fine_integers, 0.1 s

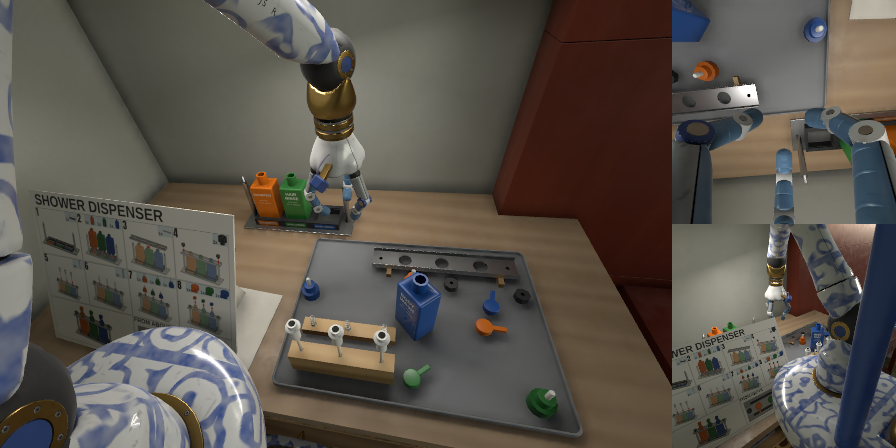R 498 -133 174, 2 0 -100, 58 81 1, 48, tips 0 -32 147, 27 16 147, -28 16 147. Base. Camera 65 -242 538, 71 21 -68, 20 -98 -9
49764,-13331,17416,9565,29765,145,4753,0,-3191,14660,2744,1561,14667,-2751,1598,14687,0,0,0

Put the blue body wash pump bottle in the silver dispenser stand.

45336,-18345,17294,11648,29100,109,4752,0,-3157,14669,2711,1572,14672,-2742,1547,14685,-1,-4,-1
